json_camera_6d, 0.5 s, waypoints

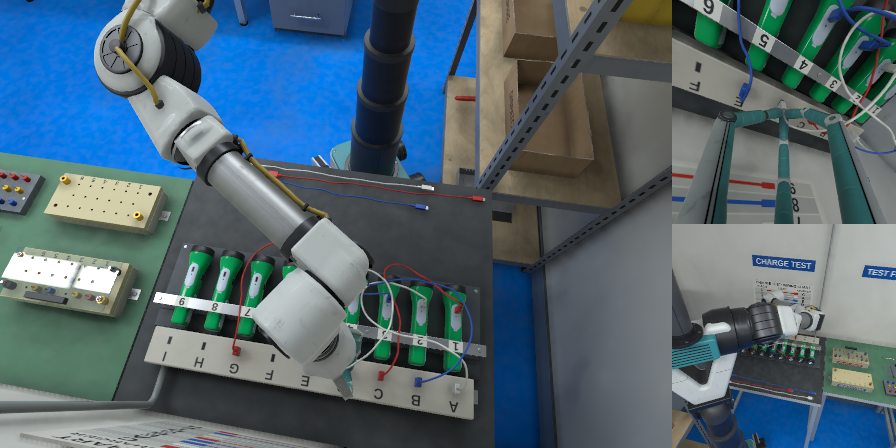R 15 249 659, 19 51 84, 96 7 -26, 0, tips 0 -9 199, 4 5 200, -5 2 199. Base. Camera 1594, 0 -42 -91
{"arm": {"position": [0.015, 0.249, 0.659], "rotation": [0.189, -0.857, 0.479, 0.962, 0.065, -0.264], "gripper": 0.000, "thumb": [0.000, -0.009, 0.199], "index": [0.004, 0.005, 0.200], "middle": [-0.005, 0.002, 0.199]}, "base": [0.000, 0.000, 0.000]}

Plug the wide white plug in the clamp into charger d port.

{"arm": {"position": [0.016, 0.254, 0.673], "rotation": [0.185, -0.872, 0.453, 0.975, 0.105, -0.196], "gripper": 0.001, "thumb": [0.000, 0.000, 0.195], "index": [-0.009, -0.005, 0.194], "middle": [0.008, -0.004, 0.194]}, "base": [0.000, 0.000, 0.000]}
